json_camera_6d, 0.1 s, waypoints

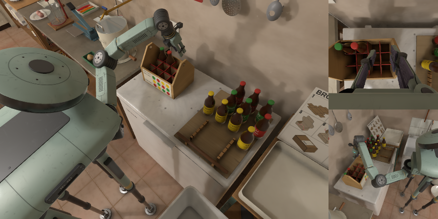R 81 -328 1071, 37 28 89, 70 54 -46, 38. Base. Camera 945, -8 -59 -81
{"arm": {"position": [0.081, -0.328, 1.071], "rotation": [0.606, -0.796, -0.007, 0.703, 0.539, -0.464], "gripper": 0.038}, "base": [0.000, 0.000, 0.000]}

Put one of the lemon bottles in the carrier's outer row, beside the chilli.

{"arm": {"position": [0.109, -0.295, 1.040], "rotation": [0.637, -0.770, -0.026, 0.665, 0.567, -0.486], "gripper": 0.046}, "base": [0.000, 0.000, 0.000]}
